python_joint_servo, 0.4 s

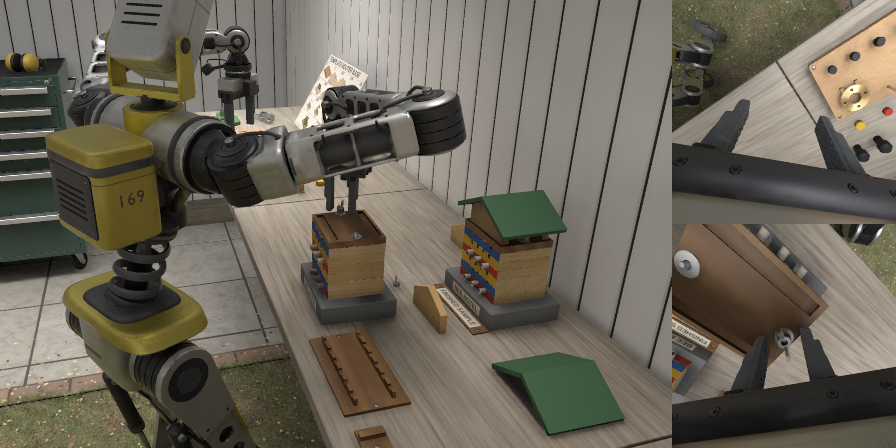R joints 115 50 -107 128 -76 82 53, 336 -169 180, 0 0 -100, -36 93 0, 36. L joints 116 54 -108 91 -75 94 -41, 470 305 232, 0 0 -100, 97 25 0, 74. Torso joints 436. Base. Camera -539 -956 666, 67 62 -41, 68 -73 1
right.servo_j([2.010, 0.877, -1.872, 2.227, -1.328, 1.436, 0.925])
right.gripper.move(0.036)
left.servo_j([2.025, 0.946, -1.880, 1.585, -1.311, 1.632, -0.715])
left.gripper.move(0.074)
torso.move(0.436)
base.move(0.000, 0.000, 0.000)

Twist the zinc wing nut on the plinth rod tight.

right.servo_j([2.028, 0.871, -1.822, 2.317, -1.289, 1.451, 0.855])
left.servo_j([2.025, 0.946, -1.880, 1.584, -1.311, 1.632, -0.716])
base.move(0.000, 0.000, -0.001)
